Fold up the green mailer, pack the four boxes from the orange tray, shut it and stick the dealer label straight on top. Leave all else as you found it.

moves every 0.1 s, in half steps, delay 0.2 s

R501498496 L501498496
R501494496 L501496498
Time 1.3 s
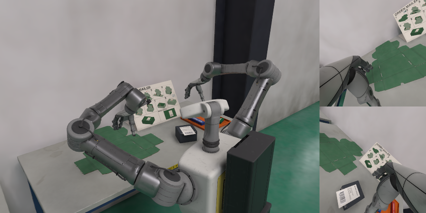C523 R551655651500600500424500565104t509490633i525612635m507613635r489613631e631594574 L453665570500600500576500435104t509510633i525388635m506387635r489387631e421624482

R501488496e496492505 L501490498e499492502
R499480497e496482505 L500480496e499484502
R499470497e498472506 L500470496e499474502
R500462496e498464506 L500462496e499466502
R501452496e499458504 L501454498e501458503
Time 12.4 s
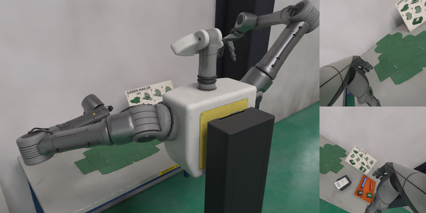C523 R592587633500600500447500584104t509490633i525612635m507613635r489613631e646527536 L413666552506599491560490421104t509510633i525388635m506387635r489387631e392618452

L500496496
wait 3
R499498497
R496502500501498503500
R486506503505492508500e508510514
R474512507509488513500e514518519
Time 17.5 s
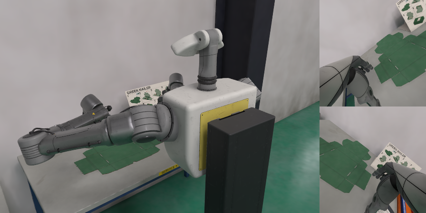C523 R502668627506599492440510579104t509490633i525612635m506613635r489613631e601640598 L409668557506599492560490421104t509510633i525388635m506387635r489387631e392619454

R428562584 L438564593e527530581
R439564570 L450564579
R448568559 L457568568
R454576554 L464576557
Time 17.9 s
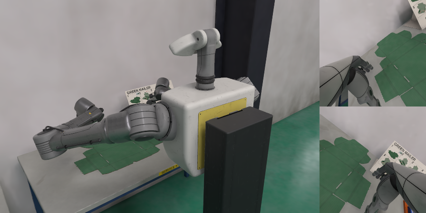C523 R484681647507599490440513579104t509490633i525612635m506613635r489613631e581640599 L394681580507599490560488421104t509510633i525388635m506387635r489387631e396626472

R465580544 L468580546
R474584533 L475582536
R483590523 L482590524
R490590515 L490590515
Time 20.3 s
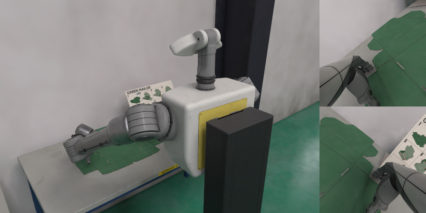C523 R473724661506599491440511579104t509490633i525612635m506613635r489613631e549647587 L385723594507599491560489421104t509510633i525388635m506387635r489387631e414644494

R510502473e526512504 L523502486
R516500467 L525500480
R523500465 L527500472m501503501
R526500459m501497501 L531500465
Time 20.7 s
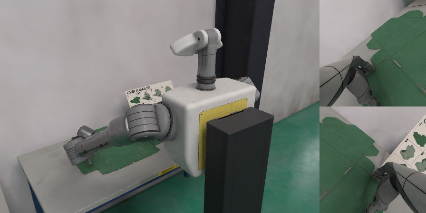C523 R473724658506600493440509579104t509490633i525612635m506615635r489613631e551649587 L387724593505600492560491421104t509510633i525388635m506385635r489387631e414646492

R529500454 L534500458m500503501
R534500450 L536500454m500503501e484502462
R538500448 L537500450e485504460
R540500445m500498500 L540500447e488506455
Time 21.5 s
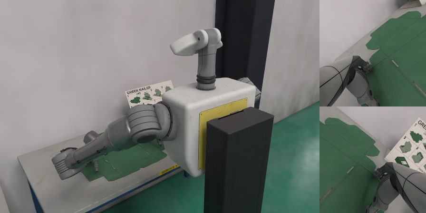C523 R485724640506600493440509579104t509490633i525613635m507612635r489613631e577660586 L401724576505600493560491421104t509510633i525387635m507388635r489387631e409650474

R547502437 L543500435
R550502437 L545502436m500501500
R548502436m500498501 L544500438e496502455
R547502437 L542500437m499500500e495500456
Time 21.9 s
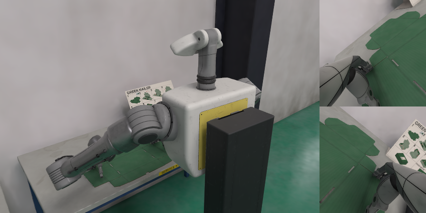C523 R494724627505600493440509579104t509490633i525613635m506613635r489613631e590664582 L409724563505600492560491421104t509510633i525387635m507389635r489387631e407652462

R545502441 L541500439e497502456
R543502444 L539502442m499500501e502504459
R540502447m500497501 L537500445e503502462
R538502451 L535500449e503502466
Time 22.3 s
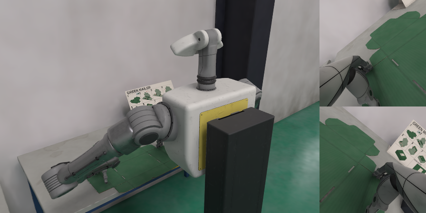C523 R503724615505600493440509579104t509490633i525613635m506613635r489613631e601668578 L418724551505600493560491420104t509510633i525387635m506388635r489387631e407653451

R535502456 L532502454
R530504460 L527502461
R526504467 L524502466
R524502470m500496500 L522504469m500504501
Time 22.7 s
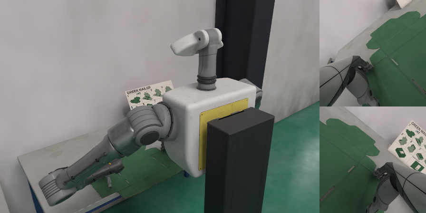C523 R510724606505600493440509579104t509490633i525613635m507613635r489613631e609669573 L424724542505600493560491420104t509510633i525387635m506385635r489387631e408654443

R519502477 L516502475
hold
hold
Lm500504500
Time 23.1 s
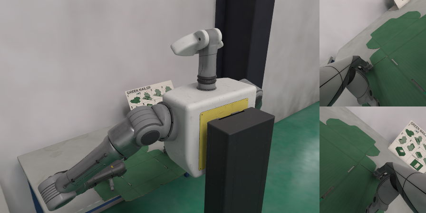C523 R513724601505600493440509579104t509490633i525613635m507612635r489613631e613670570 L428724537505600493560491420104t509510633i525387635m506386635r489387631e409654439

Rm499498501 L502504497m500504500
R505502496 L504504493m500504500
R508502491 L509502486m500504501
R509502489 L510502485
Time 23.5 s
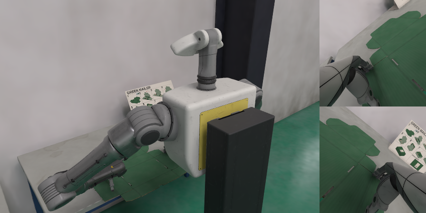C523 R513724601506600493440509579104t509490633i525612635m507612635r489613631e613670570 L428724537505600493560491420104t509510633i525387635m506387635r489387631e409654439

hold
hold
Rm500497501 Lm500505501
hold
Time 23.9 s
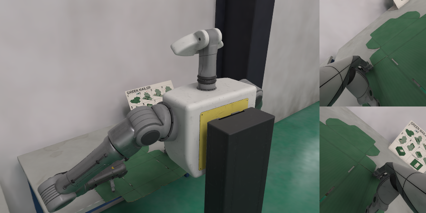C523 R514724600506600493440509579104t509490633i525612635m506613635r489613631e614671569 L429724535505600493560491420104t509510633i525387635m507387635r489387631e409655437

R500498504 L496496502
R496488514 L485488512
R496466521e491480530 L479466515
R503438521m500501500e499470535 L480438506m500498500e471458508
R509438513m500502499e503472528 L488438497m500496500
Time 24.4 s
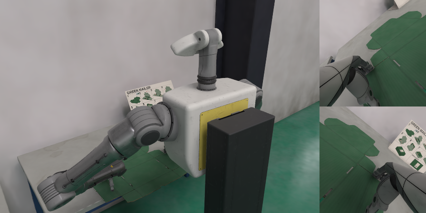C523 R513722602506600492440510579104t509490633i525612635m506610636r489613631e614670570 L427723537506599492560490421104t509510633i525387635m507391636r489387631e408654438

R508464503 L494462494
hold
Rm500501500
Lm500500499
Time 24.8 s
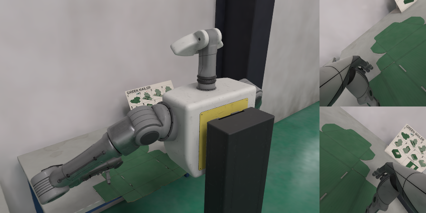C523 R514713604506599492440510579104t509490633i525612635m506612635r489613631e614665575 L424713537506599492560490421104t509510633i525387635m507388636r489387631e404647439

hold
hold
Lt502487503i501493497m500496500r500499500
Lt507455505i502478489m499486498r499491498
Lt514419493i503465477m499467491r497476490
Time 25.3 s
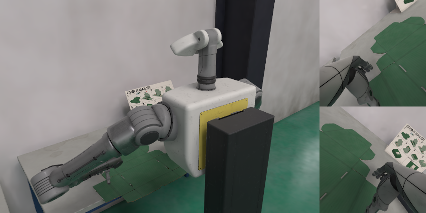C523 R514713604506599492440510579104t509490633i525612635m506613635r489613631e614665575 L424713537506599491560490421104t509510633i525387635m507388635r489387631e404647439

Lt518405471i503467475m498457480r495471485
Lt516426464i502481483m499469484r494469479
Lm499483488r495481485
Li500496495m499492493r497490490
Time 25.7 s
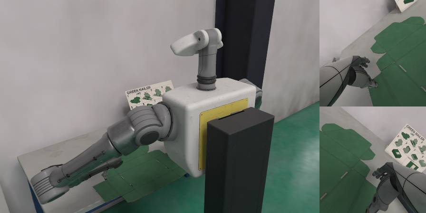C523 R514713604506599492440510579104t509490633i525612635m506613635r489613631e614665575 L424713537506599491560490421065t521437631i528355615m506356627r486365623e404647439

Lt501495495m500493493r499495495
hold
Rt502513503i501507497m500503500r500501500
Rt507545505i502522489m500518497r499509498
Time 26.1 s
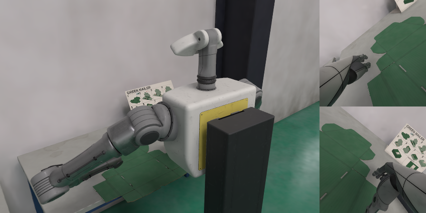C523 R514713604506599492440510579104t509490633i525612635m506613635r489613631e614665575 L424713537506599492560490421039t530396602i529346605m505336612r481346607e404647439

Rt514581492i503535477m499534490r497524490
Rt518595471i503533475m498543479r495529485
Rt515574464i502519483m498530483r494531479
Rm499515488r495519485
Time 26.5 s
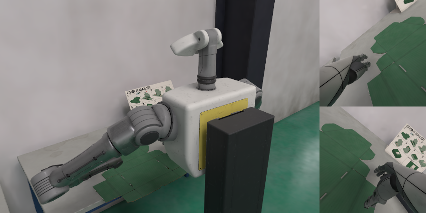C523 R514713604506599492440510579086t515530638i527633625m506631633r488623629e614665575 L424713537506599492560490421040t530395601i529345604m505334610r481343605e404647439

Ri500504495m500507493r497510491
Rt501505494m500505494r499505495
R503500492500498500500m500504496 L498500499502502501500
R505512456504488505500t500501499m500502498 L482506495510516504500
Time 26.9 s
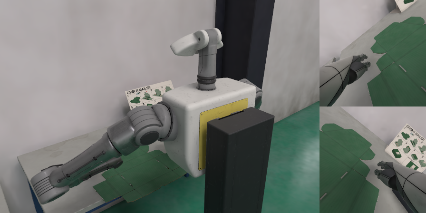C523 R514713604506599492440510579038t530603603i529652607m505661614r481653609e614665575 L424713537506599492560490421040t530395601i529345604m505334610r481343605e404647439

R508524413507476511500 L463516491517530506500
R511532386509468515500 L453522489523538508500
R511534382509468515500 L453524492525540506500
R510536383509468515500e547520440 L454528502525540506500
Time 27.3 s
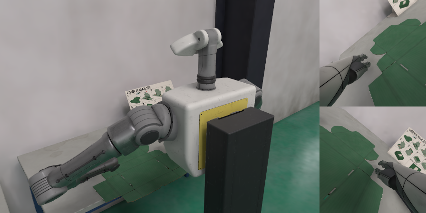C523 R514716596503600495433506574040t530604601i528655604m505665610r481657605e618668571 L421715537503600497551495414040t530395601i528345604m505334610r481343605e403645434

R509538385509466515500 L454532509525538509500
R510536388508466514500 L455534514525538509500
R511536386506468516500 L458536518525538506500
R512536384506468516500 L458536525526538504500
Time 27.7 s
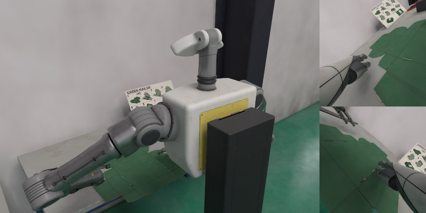C523 R516723573494600502418494557039t530605601i528655604m505665610r481657605e628672558 L411721538499599513525513404040t530396601i528345604m505334610r481343605e404643426

R512538384508466517500 L460540529528538504500
R511536386509466515500e531508437 L460546536529536499500
R511534393508470514500e525506442 L463548540527534498500
R506522431504480509500e514504464 L475530529518522497500
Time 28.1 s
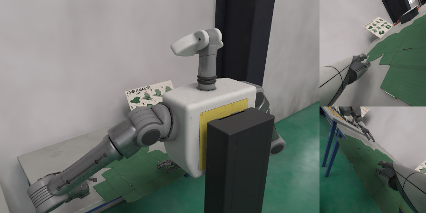C523 R517730550482598505408482536039t530605601i528655604m505665610r481657605e636675543 L403728544501595530498530405040t530396601i528345604m505334610r481343605e407649428

R504510472
hold
hold
hold
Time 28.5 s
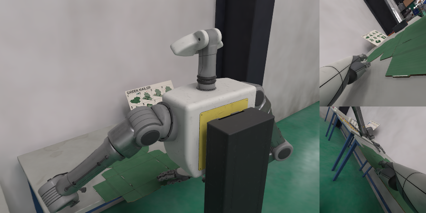C523 R518735536475597506406474521039t530605601i528655604m505665610r481657605e639676535 L397735550509591541483542411040t530396601i528345604m505334610r481343605e410656437

hold
hold
R501500503
L503498499
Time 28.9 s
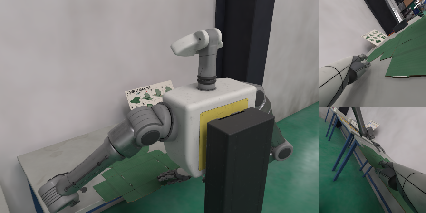C523 R518735536475597506406474521039t530605601i528655604m505665610r481657605e639676535 L397735550508591541483542411040t530396601i528345604m505334610r481343605e410656437

hold
hold
R503510499 L500498504502502501500
R503522499 L499498509502504501500
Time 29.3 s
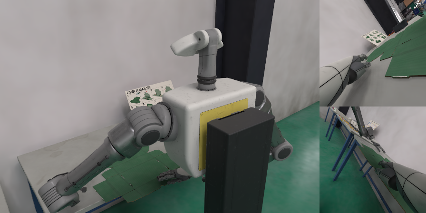C523 R518735536475597506406474521039t530605601i528655604m505665610r481657605e639676535 L397735550508591541483542411040t530396601i528345604m505334610r481343605e410656437

R503528499 L498498511500504500500
R501528498 L498500511499504502500
R501528498 L498500511500504500500
R503528499m500499502r500500499 L499500516500508500500
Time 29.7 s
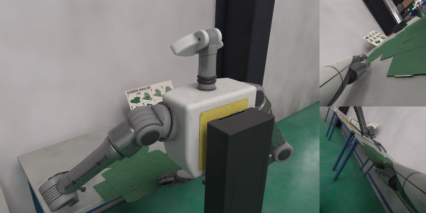C523 R518739536475597506406474521040t530605601i528655604m505666609r481657605e639677533 L397735551509591541481542411040t530396601i528345604m505334610r481343605e409656439

R503520499 L508500543500520500500
Rr500499501 L519498571500534500500
Rm501498503 L531496586500540500500
Rr500499502 L539494584497536501500
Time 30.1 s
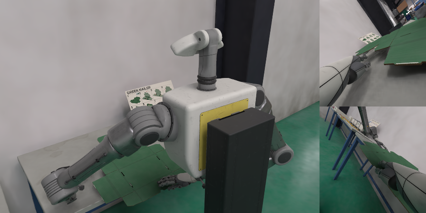C523 R518744536475597506406474521040t530605601i528655604m504667609r481657604e638679530 L398736558513590541472543414040t530396601i528345604m505334610r481343605e408655447

Rm500499501 L550494579497530501500
R501494498m500498502r499499501 L551494573499524502500
R497470505m500499500 L535496546500516500500i500500501
R488446516 L515496517500506500500
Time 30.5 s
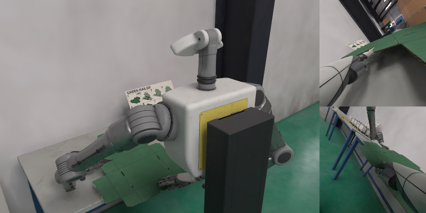C523 R518744536475597506406474521040t530605601i528655604m505666610r481657605e638679530 L406735575523591536452542423040t530396601i528345604m505334610r481343605e411654472

R473438535499500497500e477486585 L503498499
R457444556499500494500m500501499 Li501501501
R444458573497500493500 Li501502501
R442472580498500492500
